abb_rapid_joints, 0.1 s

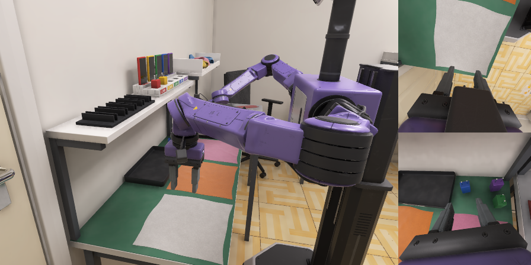R joints 132 63 29 117 46 33 52, 575 -278 839, 68 18 -72, 25 -97 0, 52. L joints 118 71 63 115 -49 -104 -17, 454 315 882, 1 0 -100, -100 2 -1, 48. Torso joints 646. Base. Camera 310 873 1254, 18 -92 -35, -98 -19 2
T_ROB_R: MoveAbsJ [132.0,62.8,29.2,117.1,45.5,33.4,51.7], vmax, fine, tool0;
T_ROB_R: g_MoveTo 52.3;
T_ROB_L: MoveAbsJ [118.2,71.1,63.5,114.5,-49.5,-104.5,-17.1], vmax, fine, tool0;
T_ROB_L: g_MoveTo 48.3;
Set_torso [645.6];
Set_base [0.0,0.0,0.0];

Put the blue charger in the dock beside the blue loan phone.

T_ROB_R: MoveAbsJ [122.4,55.9,34.3,108.4,44.9,28.6,56.9], vmax, fine, tool0;
